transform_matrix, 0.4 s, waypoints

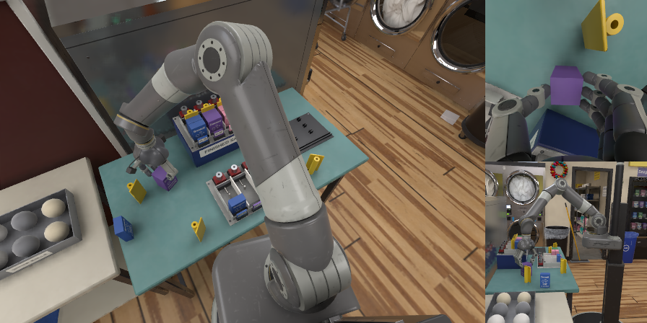R 533 318 951, 1 1 -100, 71 70 2, 55, tips 0 -40 175, 30 38 178, 0 38 178, -30 38 178. Base. Head -14 56. Camera 9 139 1704, 54 -14 -83, -25 -97 0
matrix: -0.703 0.711 0.013 0.533 0.711 0.703 0.012 0.318 -0.001 0.018 -1.000 0.951; gripper: 0.055; thumb: 0.000 -0.040 0.175; index: 0.030 0.038 0.178; middle: 0.000 0.038 0.178; ring: -0.030 0.038 0.178
base: 0.000 0.000 0.000
head: -0.252 0.978

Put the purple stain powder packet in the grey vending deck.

matrix: -0.703 0.712 0.013 0.533 0.712 0.702 0.013 0.318 0.000 0.018 -1.000 0.955; gripper: 0.036; thumb: 0.000 -0.022 0.171; index: 0.030 0.028 0.176; middle: 0.000 0.026 0.176; ring: -0.030 0.026 0.176
